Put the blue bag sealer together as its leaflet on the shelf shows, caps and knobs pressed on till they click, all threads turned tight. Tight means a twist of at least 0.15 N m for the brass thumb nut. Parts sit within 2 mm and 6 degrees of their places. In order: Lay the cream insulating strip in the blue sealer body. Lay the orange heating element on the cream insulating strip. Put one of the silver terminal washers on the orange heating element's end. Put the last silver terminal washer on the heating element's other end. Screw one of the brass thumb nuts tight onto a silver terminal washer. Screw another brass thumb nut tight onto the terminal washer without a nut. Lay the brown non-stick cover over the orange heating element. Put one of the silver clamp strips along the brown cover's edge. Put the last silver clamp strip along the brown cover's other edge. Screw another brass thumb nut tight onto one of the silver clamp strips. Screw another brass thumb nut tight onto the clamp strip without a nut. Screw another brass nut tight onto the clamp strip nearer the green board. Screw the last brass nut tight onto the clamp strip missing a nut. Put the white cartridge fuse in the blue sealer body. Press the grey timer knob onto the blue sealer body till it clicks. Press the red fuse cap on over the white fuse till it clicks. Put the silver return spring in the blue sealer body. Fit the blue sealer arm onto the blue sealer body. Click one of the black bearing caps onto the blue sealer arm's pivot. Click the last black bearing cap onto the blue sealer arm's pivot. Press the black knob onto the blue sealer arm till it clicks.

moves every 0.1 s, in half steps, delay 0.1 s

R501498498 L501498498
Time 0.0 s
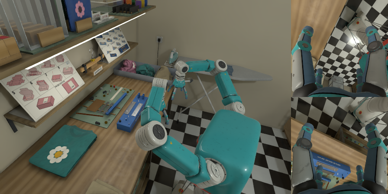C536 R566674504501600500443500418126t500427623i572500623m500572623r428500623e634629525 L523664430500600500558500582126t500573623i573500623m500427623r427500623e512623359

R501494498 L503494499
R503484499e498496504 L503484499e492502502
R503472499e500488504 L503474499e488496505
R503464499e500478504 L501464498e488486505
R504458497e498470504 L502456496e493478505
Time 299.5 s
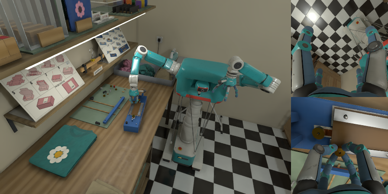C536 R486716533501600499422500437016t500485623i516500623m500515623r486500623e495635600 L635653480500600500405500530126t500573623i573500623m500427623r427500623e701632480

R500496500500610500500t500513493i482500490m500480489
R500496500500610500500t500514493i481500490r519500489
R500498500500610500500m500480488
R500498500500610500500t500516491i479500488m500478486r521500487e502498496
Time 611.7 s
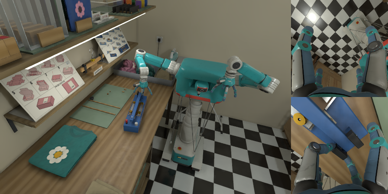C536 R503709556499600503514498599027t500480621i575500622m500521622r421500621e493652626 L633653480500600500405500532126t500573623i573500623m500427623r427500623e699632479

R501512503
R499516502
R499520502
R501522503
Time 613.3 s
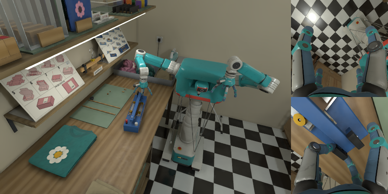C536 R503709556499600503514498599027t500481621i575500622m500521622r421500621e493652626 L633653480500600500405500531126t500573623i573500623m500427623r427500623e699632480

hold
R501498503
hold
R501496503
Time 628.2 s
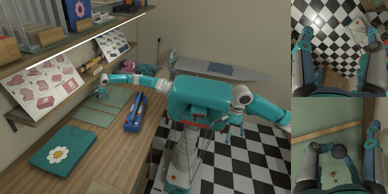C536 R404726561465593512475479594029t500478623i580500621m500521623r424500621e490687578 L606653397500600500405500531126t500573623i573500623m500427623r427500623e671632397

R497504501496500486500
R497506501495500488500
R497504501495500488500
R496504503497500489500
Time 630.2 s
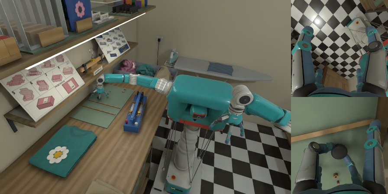C536 R403729561483598506472489595029t500479622i580500620m500521623r424500621e484685572 L606653397500600500405500531126t500573623i573500623m500427623r427500623e671632397

hold
Rt500507498m500490496
R499498502t500503499i501500499m500496499
Rt500499500i501500500m500501500
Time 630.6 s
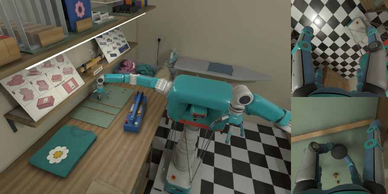C536 R403729561483598506472489595029t500479622i580500620m500521623r424500621e484685572 L606653397500600500405500531126t500573623i573500623m500427623r427500623e671632397

Rt500498500m500502500
Rt500497500m500503500
Rt500496500m500504500
Rt500493500i507500495m500507500r491500496
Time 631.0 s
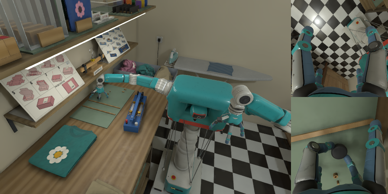C536 R403729561483598506472489595034t500476623i580500620m500523623r424500621e484684572 L606653397500600500405500531126t500573623i573500623m500427623r427500623e671632397

Rt500495500i509500494r488500494
Rm500505500r486500492
Rt500499500i508500494r489500492
Rr492500493
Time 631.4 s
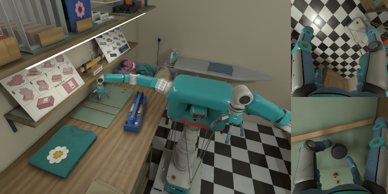C536 R403729561483598506472489595046t500470623i588500615m500529623r414500616e484684572 L606653397500600500405500531126t500573623i573500623m500427623r427500623e671632397

Rr494500495
Ri503500497
Rr497500498
Ri503500497
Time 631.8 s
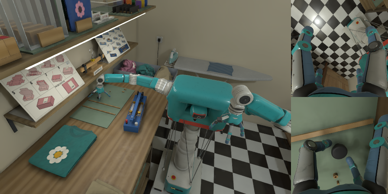C536 R403729561483598506472489595048t500470623i591500613m500531623r405500609e484684572 L606653397500600500405500531126t500573623i573500623m500427623r427500623e671632397

Ri503500498
R500496500501500503500
R500494500502500505500i504500497
R502492501504500509500i504500496
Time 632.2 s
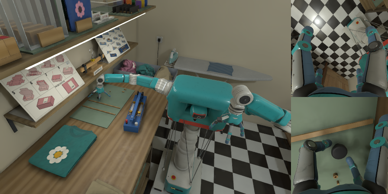C536 R403729561482598507472488595048t500470623i592500612m500531623r404500608e484685573 L606653397500600500405500531126t500573623i573500623m500427623r427500623e671632397

R502492501505500512500
R502492501502500513500i503500497
R502492501502500513500i502500498
R500490500505500512500i502500498
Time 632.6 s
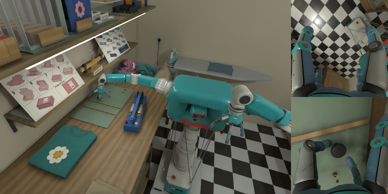C536 R403728561474596509473484595048t500470623i593500611m500531623r404500609e487685575 L606653397500600500405500531126t500573623i573500623m500427623r427500623e671632397

R500490500503500511500
R502492501503500511500i502500498
R502492501504500509500i502500498
R500490500504500509500i502500498
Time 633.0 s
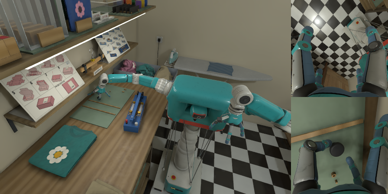C536 R403727561466593512475479594048t500470623i592500612m500531623r404500609e490686578 L606653397500600500405500531126t500573623i573500623m500427623r427500623e671632397

R500488500502500508500i502500498
R502486501503500511500
R502482501504500514500
R502478501505500512500
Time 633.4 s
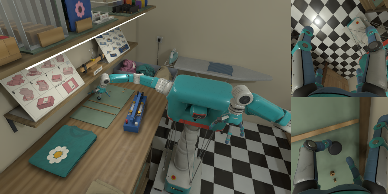C536 R403724561459590514477475594048t500470623i590500613m500531623r404500609e492686580 L606653397500600500405500531126t500573623i573500623m500427623r427500623e671632397

R500478500504500509500
R500486500502500505500
hold
hold
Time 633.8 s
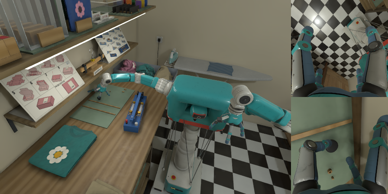C536 R403721561453587517479471593048t500470623i590500614m500531623r404500609e494686581 L606653397500600500405500531126t500573623i573500623m500427623r427500623e671632397

hold
hold
hold
R500500500
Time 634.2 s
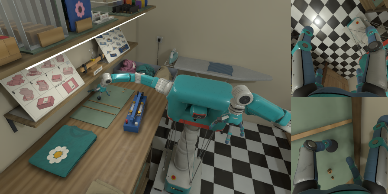C536 R403721561453587516479471593048t500470623i590500614m500531623r404500609e494686581 L606653397500600500405500531126t500573623i573500623m500427623r427500623e671632397

hold
hold
hold
Rt500498501i507500494m500501500r501500501
